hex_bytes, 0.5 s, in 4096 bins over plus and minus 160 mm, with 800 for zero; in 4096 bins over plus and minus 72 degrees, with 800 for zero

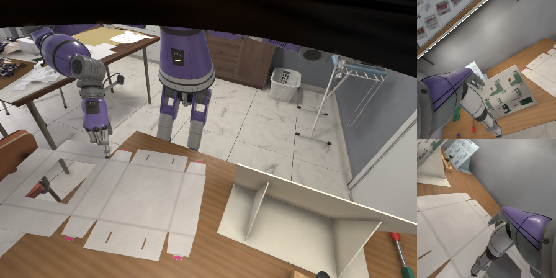R -270 467 482, 5 100 -5, 27 -6 -96, 72, tips 15 -12 123, 15 106 124, 6 43 75, -10 40 66. L 310 164 478, 0 100 0, 21 0 98, 72, tips 15 12 123, 15 -106 124, 6 -44 74, -10 -40 66. Base. Camera 607, 6 66 75, 100 -10 0

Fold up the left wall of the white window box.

8057CA82F82981580E4088008008008008008008008008008008008008007FF809800800800408800800800800800800800800800800800800800800800
